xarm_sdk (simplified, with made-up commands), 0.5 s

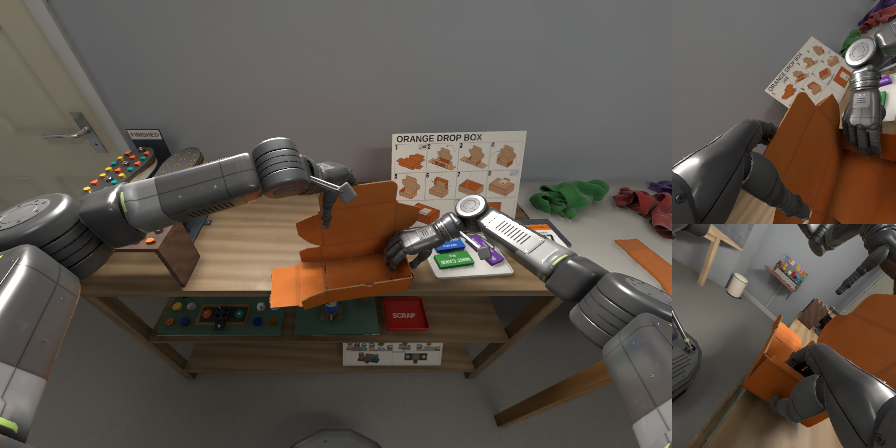R 509 -172 850, -5 28 -96, -15 95 29, 30, tips 15 26 125, 21 71 125, 4 71 125, -12 70 122, -27 67 109. L 543 -8 1039, 21 -13 -97, -83 51 -24, 96, tips 16 12 123, 21 -106 124, 4 -106 126, -12 -107 122, -28 -105 102. Base. Head 0 42. Camera 90 -1 1408, 72 0 -69, 0 -100 0
right.set_servo_cartesian([508.8, -172.2, 850.0, 163.3, -0.1, -171.1])
right.set_gripper_position(266)
right.move_thumb(15.2, 25.5, 125.2)
right.move_index(21.1, 70.7, 125.5)
right.move_middle(3.8, 70.6, 125.3)
right.move_ring(-12.2, 69.5, 121.7)
right.move_little(-27.5, 66.7, 109.2)
left.set_servo_cartesian([543.0, -7.8, 1038.7, -165.9, 0.0, -121.5])
left.set_gripper_position(850)
left.move_thumb(15.5, 12.4, 122.9)
left.move_index(20.7, -105.6, 123.8)
left.move_middle(4.0, -106.1, 125.7)
left.move_ring(-12.5, -107.0, 121.6)
left.move_little(-28.1, -104.7, 102.0)
base.move(0.0, 0.0, 0.0)
head.move(0.1, 41.9)

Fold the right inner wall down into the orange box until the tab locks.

right.set_servo_cartesian([510.4, -186.7, 865.1, 147.0, 0.1, -171.2])
right.set_gripper_position(466)
right.move_thumb(15.1, 11.5, 123.6)
right.move_index(21.1, 77.2, 125.5)
right.move_middle(3.8, 80.0, 125.5)
right.move_ring(-12.2, 77.0, 121.8)
right.move_little(-27.5, 79.3, 109.3)
left.set_servo_cartesian([542.8, -7.8, 1038.4, -166.0, 0.1, -121.5])
left.move_thumb(15.6, 12.5, 122.9)
left.move_index(20.9, -106.2, 123.9)
left.move_little(-28.1, -104.8, 102.2)
base.move(0.0, 0.1, 0.0)
